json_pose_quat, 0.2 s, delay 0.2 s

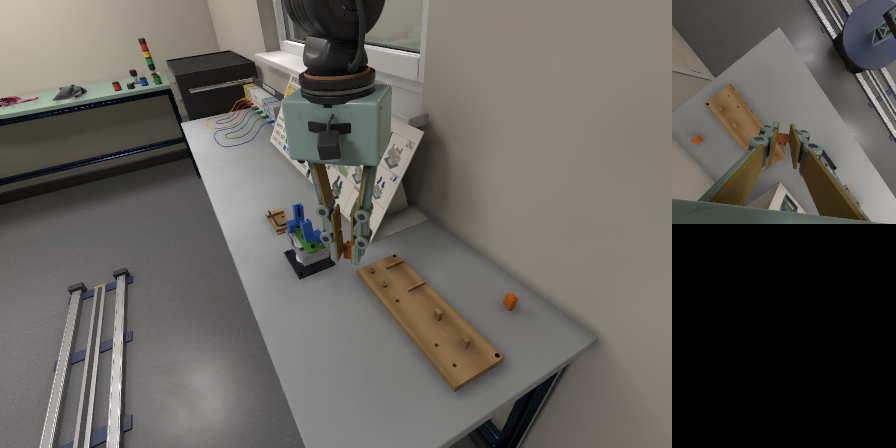R 871 9 212, -2 0 -100, -72 70 2, 21. Base. Camera 695 -369 557, 32 75 -58, 89 -44 -8
{"arm": {"position": [0.871, 0.009, 0.212], "rotation": [0.008, 0.390, -0.921, -0.005], "gripper": 0.021}, "base": [0.000, 0.000, 0.000]}

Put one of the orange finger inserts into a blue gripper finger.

{"arm": {"position": [0.874, 0.107, 0.212], "rotation": [0.009, 0.527, -0.849, -0.018], "gripper": 0.012}}
